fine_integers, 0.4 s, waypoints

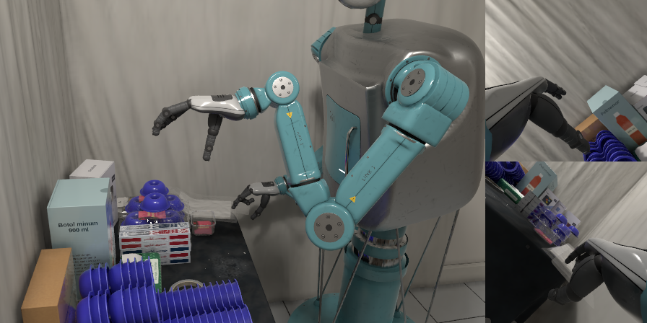R 300 -349 4, 55 0 -83, 83 0 55, 43, tips 15 7 124, 15 87 126, 6 44 74. L 540 94 426, 53 0 -85, -85 0 -53, 96, tips 15 12 123, 21 -106 124, 4 -106 125. Camera 610 962 755, -20 -90 -39, -98 20 5
30007,-34857,443,18881,18917,5680,4345,1538,682,12432,1518,8689,12584,615,4365,7436,54026,9444,42577,-19061,19087,-5445,9600,1516,1196,12310,2121,-10563,12425,411,-10617,12530

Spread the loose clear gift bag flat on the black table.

30145,-34768,461,18957,18625,5850,3792,1533,1183,12432,1504,8152,12562,593,4367,7489,54061,9432,42553,-19062,19087,-5440,9600,1516,1196,12310,2121,-10563,12425,411,-10616,12531
